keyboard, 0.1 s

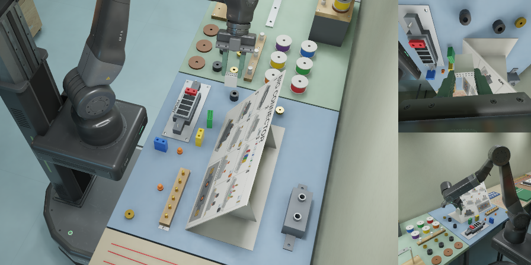R 98 1024 901, -10 86 -50, 98 0 -20, 36. Base. Camera 1188, 0 83 56, 100 0 0

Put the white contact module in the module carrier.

> a26 f6 w1 e1 x36
